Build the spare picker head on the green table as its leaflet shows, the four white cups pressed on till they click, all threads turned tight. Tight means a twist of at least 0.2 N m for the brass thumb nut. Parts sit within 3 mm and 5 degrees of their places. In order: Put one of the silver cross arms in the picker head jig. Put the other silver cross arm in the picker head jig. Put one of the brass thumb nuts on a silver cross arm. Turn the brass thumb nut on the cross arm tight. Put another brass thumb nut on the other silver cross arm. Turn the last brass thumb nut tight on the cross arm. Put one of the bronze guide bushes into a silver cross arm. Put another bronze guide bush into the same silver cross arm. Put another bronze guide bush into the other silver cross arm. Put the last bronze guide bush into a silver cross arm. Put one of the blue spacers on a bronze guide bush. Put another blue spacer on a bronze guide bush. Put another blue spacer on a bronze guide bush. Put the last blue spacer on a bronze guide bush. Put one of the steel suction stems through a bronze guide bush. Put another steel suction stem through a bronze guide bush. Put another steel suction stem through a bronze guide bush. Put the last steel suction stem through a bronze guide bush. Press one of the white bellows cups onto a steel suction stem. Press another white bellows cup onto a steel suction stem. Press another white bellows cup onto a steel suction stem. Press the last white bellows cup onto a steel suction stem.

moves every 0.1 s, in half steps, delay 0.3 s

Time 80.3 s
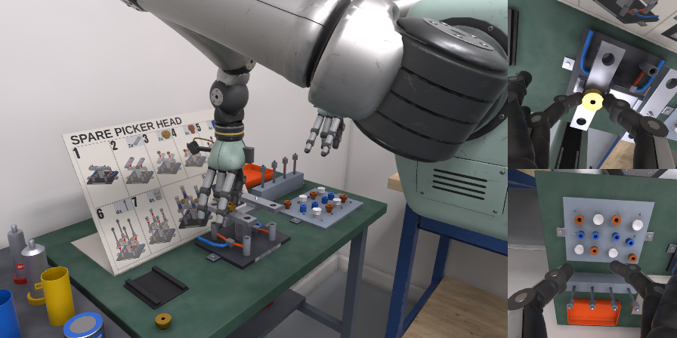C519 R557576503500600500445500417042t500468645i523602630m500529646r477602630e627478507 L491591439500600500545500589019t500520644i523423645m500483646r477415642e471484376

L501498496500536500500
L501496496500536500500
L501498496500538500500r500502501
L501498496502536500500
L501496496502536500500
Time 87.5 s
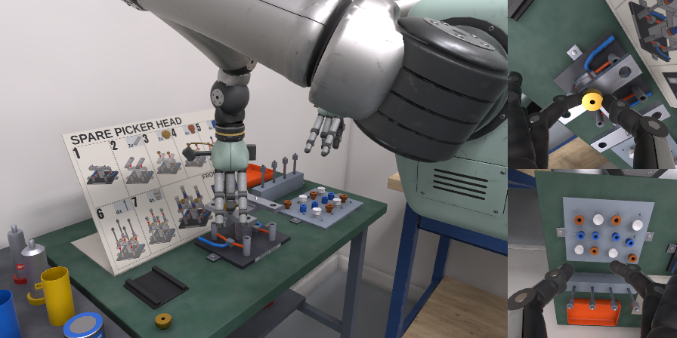C519 R557576503500600500445500417042t500468645i523602630m500529646r477602630e627479507 L491591440500600500493500600019t500519644i523414642m500482645r477412640e471484376

L501498496500536500500i500500499r500502501e507488504
L501498496500536500500i500499499r500503501
L501496496500536500500i500500499
L501498496500536500500i500504502r500503501
L501498496502538500500r500503501
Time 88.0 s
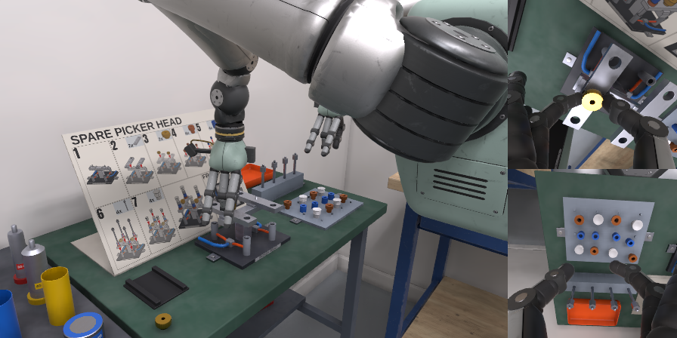C519 R557576503500600500445500417042t500468645i523602630m500529646r477602630e627479507 L491591440500600500528500596019t500519644i523417643m500482645r477416643e473482377

L501496496502538500500i500505502r500503501
L501498496500536500500
L501498496500536500500
L501496496500536500500
L501498496500528500500
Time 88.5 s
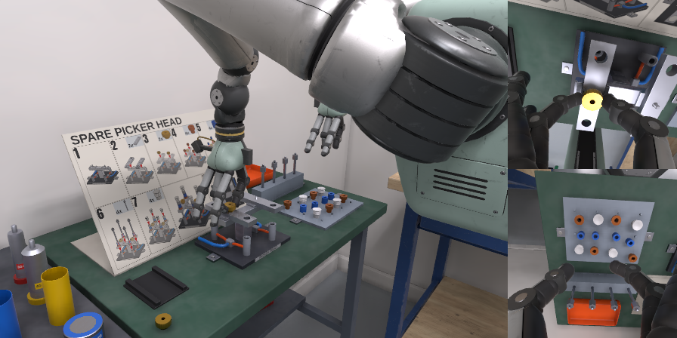C519 R557576503500600500445500417042t500468645i523602630m500529646r477602630e627479507 L491591440500600500559500580019t500519644i523422645m500482645r477422645e474480377

L501498496500518500500
L501496496500514500500
L501498496500512500500
L501498496502512500500
L501496496502514500500
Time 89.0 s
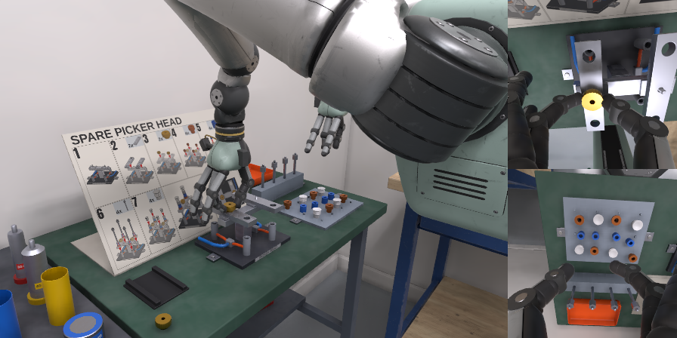C519 R557576503500600500445500417042t500468645i523602630m500529646r477602630e627479507 L491591440500600500577500563019t500519644i523423645m500482645r477422645e475478378

L501498496500498500500
hold
hold
hold
hold
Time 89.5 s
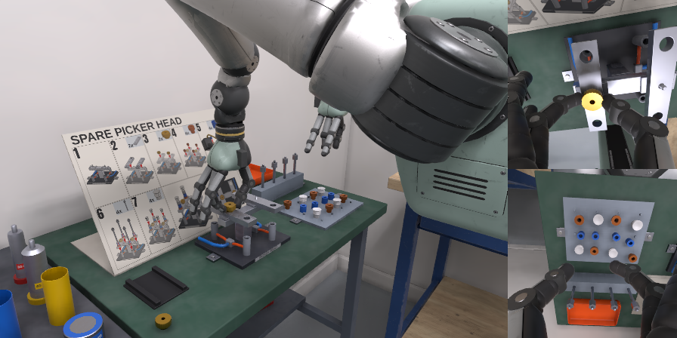C519 R557576503500600500445500417042t500468645i523602630m500529646r477602630e627479507 L491591440500600500580500560019t500519644i523423645m500482645r477422645e475478378

Lt500480491m500529486
Lt500494498m500509497
Lt500501500m500500501
Lm500499500
Lt500501500
Lm500500499
Lt500503500m500498500
L500494498t500508500i500490495m500493500r500491495
L500484498t500512500i500483491m500489500r500483491
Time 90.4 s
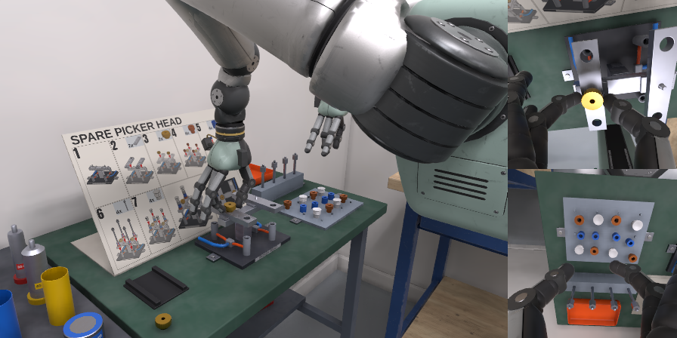C519 R557576503500600500445500417042t500468645i523602630m500529646r477602630e627479507 L491591439500600500580500560024t500521644i523423645m500480646r477422645e475478378

L499472494500496500500t500508500i500484490m500492500
L494464480500474500500i500486490r500488492
L486462467500450500500i500490492r500491493
L482474449500436500500m500499501r500493494
L478488438500430500500i500496497r500495496
L476498436500428500500e475508442
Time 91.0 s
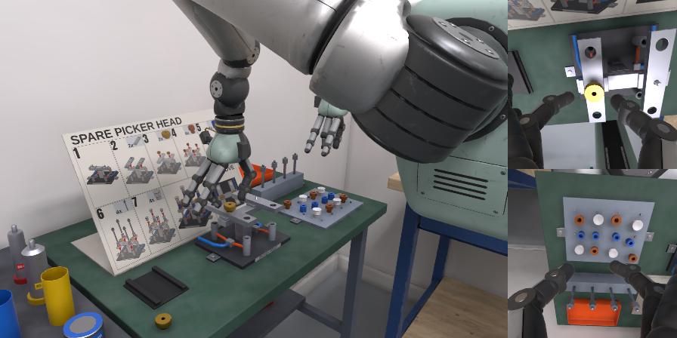C519 R557576504500600500445500417042t500468645i523602630m500529646r477602630e627479507 L491586438500600500575500567044t500532645i523405635m500470646r477405636e475476375

L474502436500428500500r500497497e477510442
L474506436500428500500r500498498e476516440
L478510438500430500500e479518443
L478514438500428500500r500498498e481520443
L476514438500428500500e483522441
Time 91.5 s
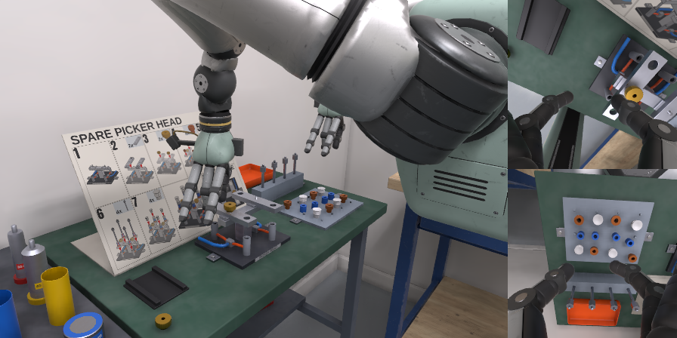C519 R557576503500600500445500417042t500468645i523602630m500529646r477602630e627479507 L485583424500600500525500597046t500532644i523398629m500469647r477399630e468477358

L478516438500428500500e485524442
L478518438500430500500e487526442
L478520438500428500500e490526441
L478524440500428500500e493528445
L479526443500430500500e495530446
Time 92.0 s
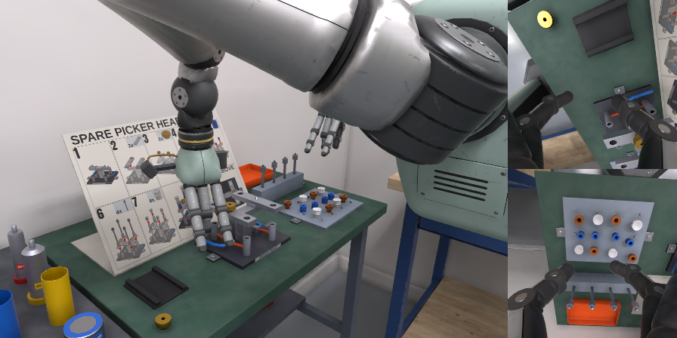C519 R557576503500600500445500417042t500468645i523602630m500529646r477602630e627479507 L479586408500600500459500591045t500532644i523398629m500469647r477399631e463482341

L480528441500428500500e497530444
L479530443500428500500e500532449
L480534447500428500500e501532453
L483540454500428500500e499544455
L486542460500432500500e498552459
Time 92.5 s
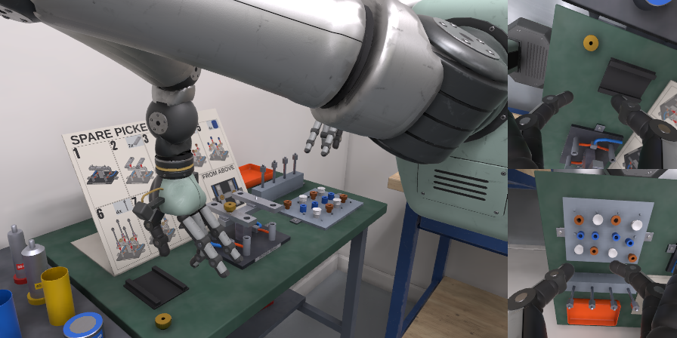C519 R557576503500600500445500417042t500468645i523602630m500529646r477602630e627479507 L472594390500600500408500538045t500532644i523398629m500469647r477399631e462490324

L490540471500444500500e499538477
L495534483500458500500
L501518494500478500500
hold
hold
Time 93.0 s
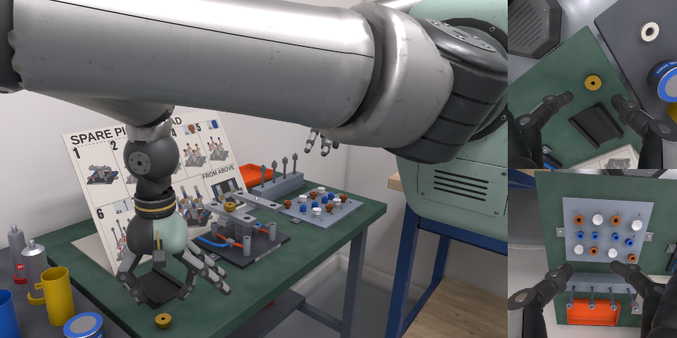C519 R557576503500600500445500417042t500468645i523602630m500529646r477602630e627479507 L468604379500600500402500480045t500532644i523398629m500469647r477399631e462501313

hold
L500498498
hold
L502508498t500497501m500504500r500498498
L504522501t500494501m500508500e495522505
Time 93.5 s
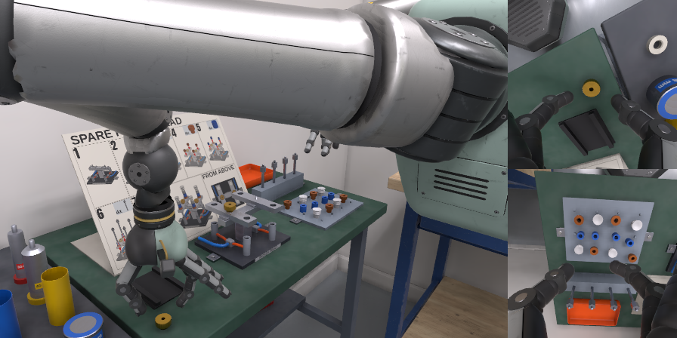C519 R557576503500600500445500417042t500468645i523602630m500529646r477602630e627479507 L468607378500600500406500466045t500532644i523398629m500469647r477399631e462502312

L504532503t500491500m500510499e494532511
L504536501t500489500m500511500e494524511
L502526500t500494500m500505500
Lt500495500m500505500
Lt500498499m500503499
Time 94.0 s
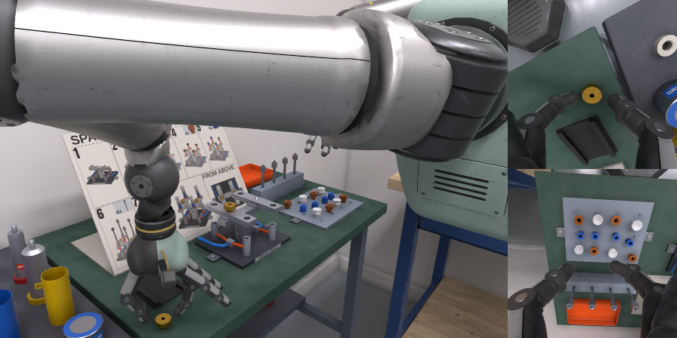C519 R557576503500600500445500417042t500468645i523602630m500529646r477602630e627479507 L468613378500600500406500467031t500526645i523398629m500477647r477400631e461506313

L502498498t500496498i500503502m500508497r500499499
Lt500493497i500506505m500513495r500503502
Lt500492497i500506505r500506505
L502490498i500506505m500512496r500507505
L502478498500496500500i500506505r500505503
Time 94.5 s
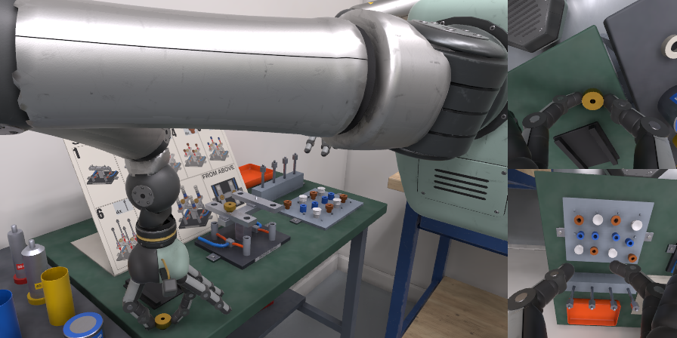C519 R557576503500600500445500417042t500468645i523602630m500529646r477602630e627478507 L468615378500600500406500467023t500522645i523399630m500481647r477400632e461508314

L505460505500488500500t500492498i500507505r500504502
L509442514500474500500i500507504r500506504
L516430530500462500500i500506504r500507504e498462528
L525430548500456500500i500506504r500507504e495452552
L534434564500452500500i500506504r500504502e493454566
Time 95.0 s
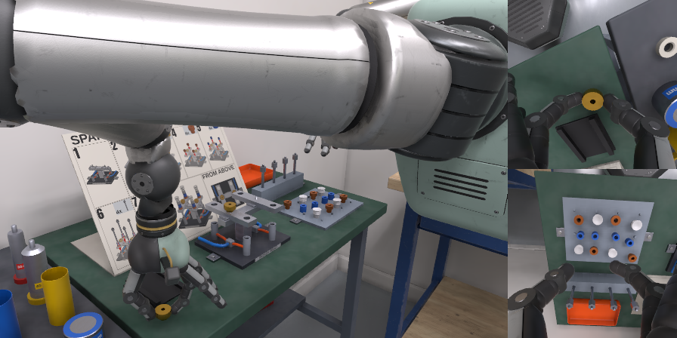C519 R557576503500600500445500417042t500468645i523602630m500529646r477602630e627478507 L468609379500600500408500460021t500521644i523409639m500482646r477410639e461506313

L538444573500450500500i500503502r500504502e494462580
L541450580500448500500e498458591
L541458580500450498500e503462593
L542464584500450498500i500498499r500503501e511458596
L542470582500450500500e519458598
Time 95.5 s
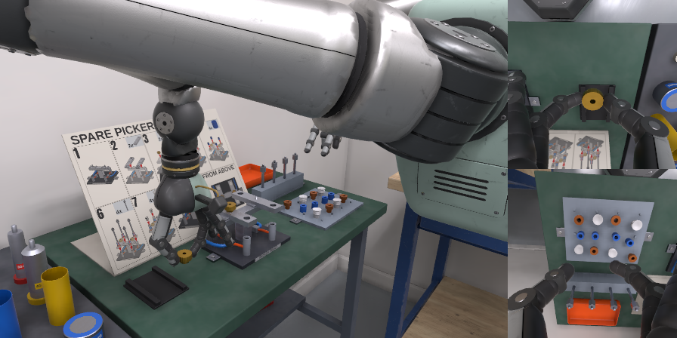C519 R557576503500600500445500417042t500468645i523602630m500529646r477602630e627479507 L476592395500600500434500425021t500521645i523417643m500482646r477418644e460495326

L542472584500450500500e520470592
L543474588502450498500i500497498r500501500e522484590
L543478587502450498500
L545482587502450500500
L543486587500450500500i500500499e541484590
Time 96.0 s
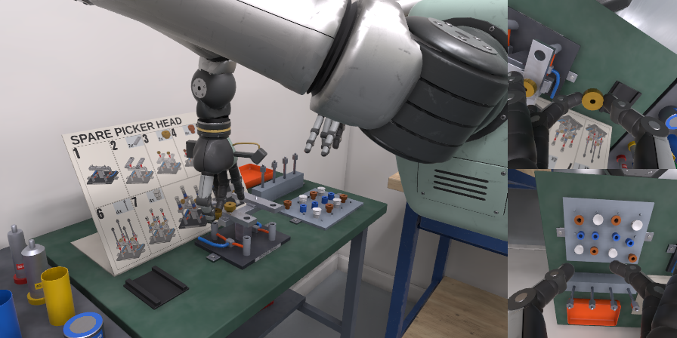C519 R557576503500600500445500417042t500468645i523602630m500529646r477602630e627479507 L486584416500600499471499404021t500521645i523414642m500482646r477422645e463484352

L543490587500450498500e547482587
L542494584502452500500i500503502e543500580
L538502573502458500500i500506503e536516571
L528508555502466500500
L517512534502476500500i500503501
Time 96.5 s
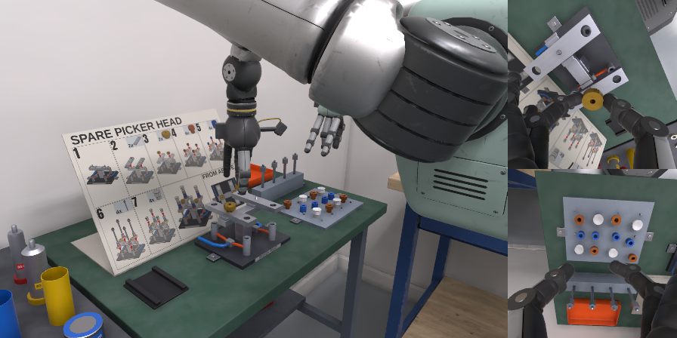C519 R557576503500600500445500417042t500468645i523602630m500529646r477602630e627478507 L498580444500600499523499403021t500521645i523413641m500482646r477423645e473481377

L509512516502486500500i500503501
Li500504501
hold
hold
hold
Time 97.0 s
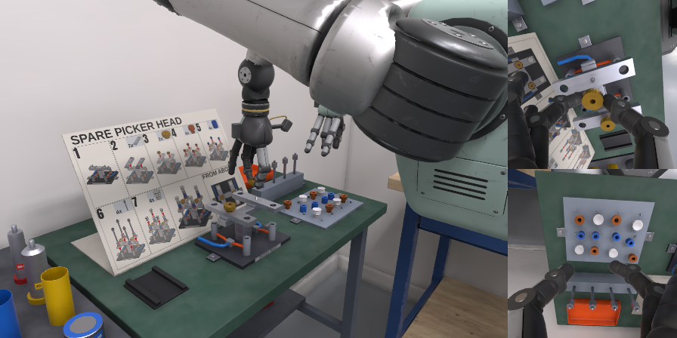C519 R557576503500600500445500417042t500468645i523602630m500529646r477602630e627479507 L504582455500600500545500411021t500521645i523419644m500482646r477423645e480485390

L500500498
L502504498502500498500
L504508499
L502510498
L502510498500500498500
L502508498
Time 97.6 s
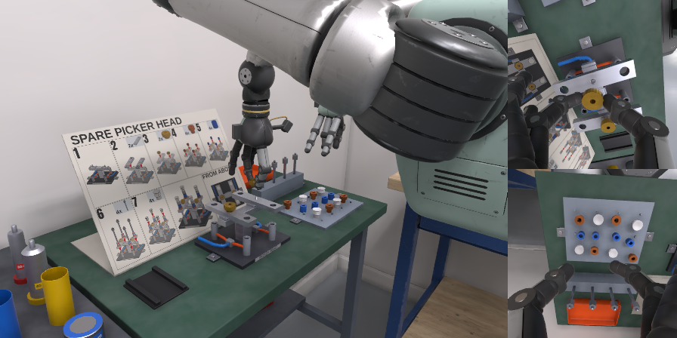C519 R557576503500600500445500417042t500468645i523602630m500529646r477602630e627479507 L504583456500600500546500411021t500521645i523423645m500482646r477423645e479486390

L503508496
L503508496502500500500
L503508496
L500508498
L498508498
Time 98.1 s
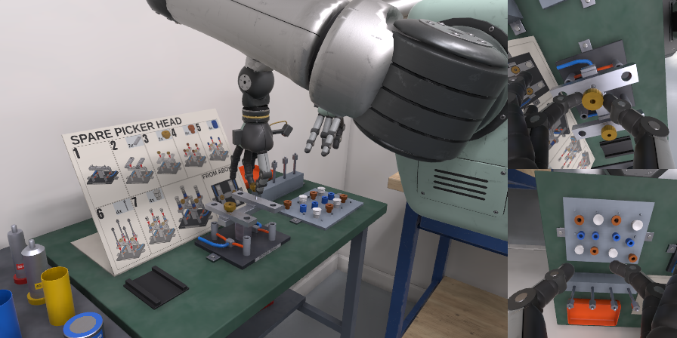C519 R557576503500600500445500417042t500468645i523602630m500529646r477602630e627479507 L505586456501600501546500411021t500521645i523423645m500482646r477423645e479488390

L498508498
L501506496
L501506496
L501506496
hold
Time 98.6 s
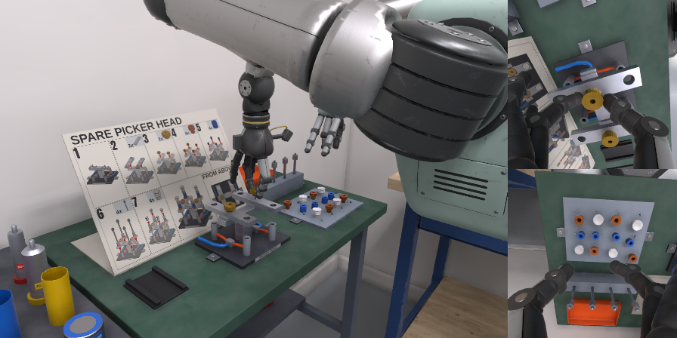C519 R557576503500600500445500417042t500468645i523602630m500529646r477602630e627479507 L505588456501600502546501411021t500521645i523423645m500482646r477423645e478490391

hold
L499500496498504502500
L499500496498514502500
L499500496498550502500e513486509
L499502496500588502500
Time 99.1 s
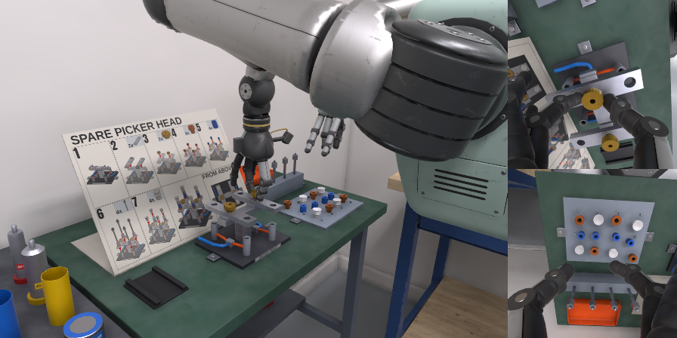C519 R557576503500600500445500417042t500468645i523602630m500529646r477602630e627479507 L505590456501600502546501411021t500521645i523423645m500482646r477423645e478491391

L499502496500606502500e517472506
L499500496500608500500
L497500495500610500500e519472506
L497502495500610500500
L499502494500608502500
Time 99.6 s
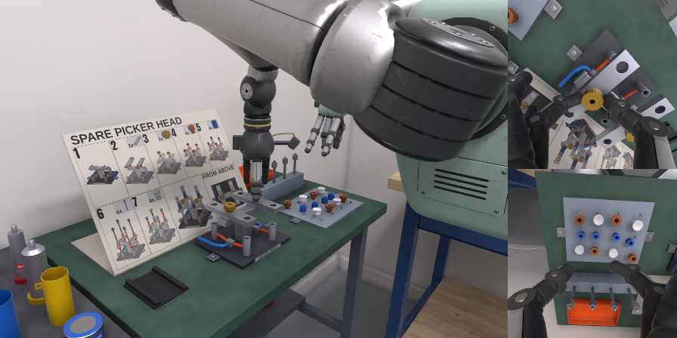C519 R557576503500600500445500417042t500468645i523602630m500529646r477602630e627479507 L505590456500600500491500400021t500520645i523423645m500481646r477423645e482486393

L499502494500610502500e525474509
L497502495500608500500
L497502495500608500500e527474508
L497502493500612500500
L497502493500610502500e513492507
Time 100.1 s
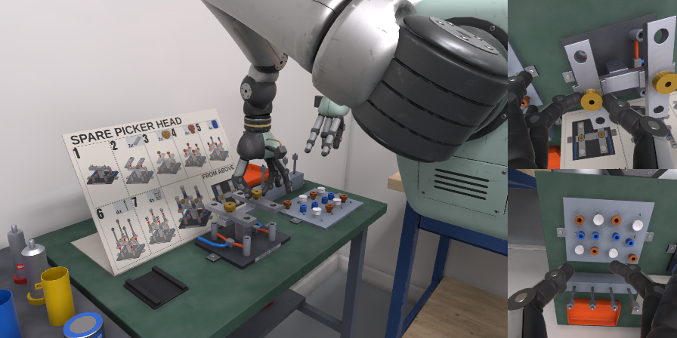C519 R557576503500600500445500417042t500468645i523602630m500529646r477602630e627478507 L505590456500600500409500458021t500520644i523423645m500481646r477423645e487478394

L497502493500608502500e501504504
L497502493500610500500e503502505
L497502493500610500500e501504504
L497502493500610502500e497508504
L497502493500610502500e501504504
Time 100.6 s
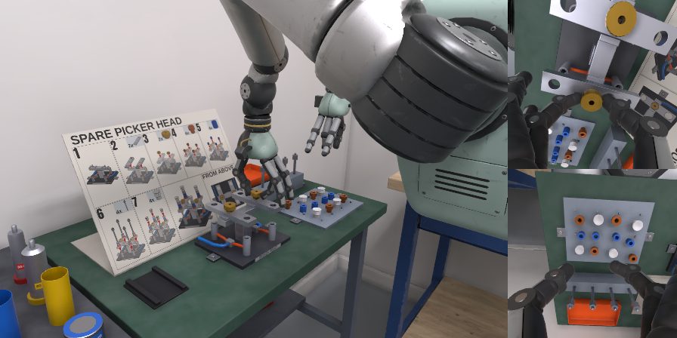C519 R557576504500600500445500417042t500468645i523602630m500529646r477602630e627479507 L505590456500600500416500555021t500519644i523423645m500481646r477423645e491473394

L497502495500602502500e499506504
L497502495500566500500
hold
hold
hold
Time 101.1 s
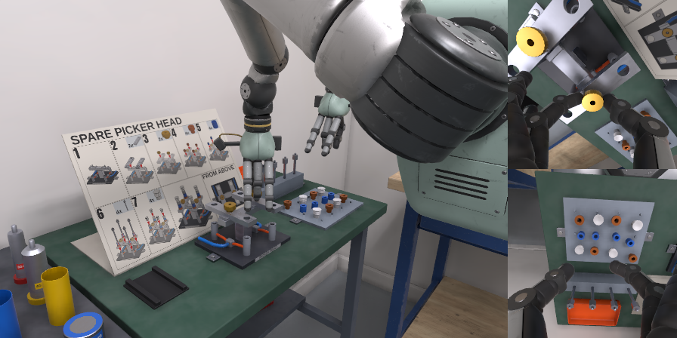C519 R557576503500600500445500417042t500468645i523602630m500529646r477602630e627478507 L505590456500600500502500600021t500521645i523423645m500482646r477423645e491474395

L499498496t500496499m500506499
L500494498500488500500t500499500m500501500
L500494498500452500500t500501500m500499500
L498496498502416500500
L499498496500400500500t500501499m500500499
L501498496500396500500t500501500i500498499m500499500r500498499
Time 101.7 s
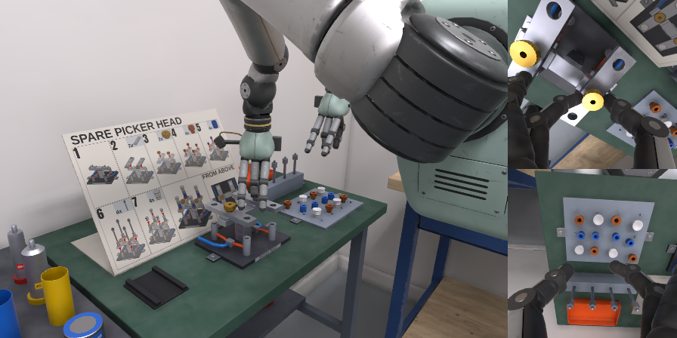C519 R557576503500600500445500417042t500468645i523602630m500529646r477602630e627479507 L505590456500600500511500599022t500521645i523423645m500482646r477423645e491474394

L502498498500398500500t500503500i500495498m500497500r500495498
L500498498500396500500m500497500
L499498496500398500500t500502500e488522500
L499498496500398500500i500490494r500490494
L501498496500398500500i500487493r500486492
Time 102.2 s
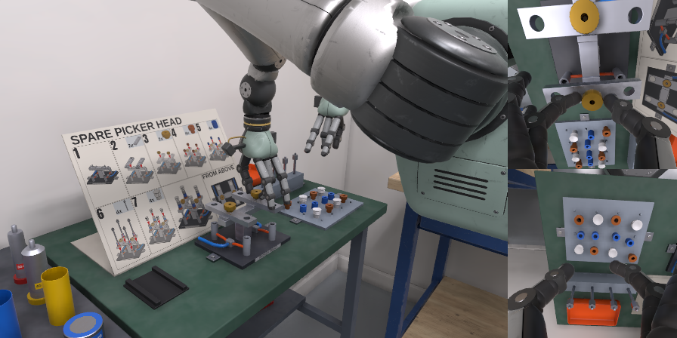C519 R557576503500600500445500417042t500468645i523602630m500529646r477602630e627479507 L505590456500600500427500569027t500523645i523421644m500479647r477421644e484481393

L500498498500396500500i500488492r500485490
L500500498500396500500i500490493r500489492
L500500498500396500500i500491493e490526500
L499498496500396500500i500494495r500497498e498504500
L499498496500396500500i500496497r500496496e500500500
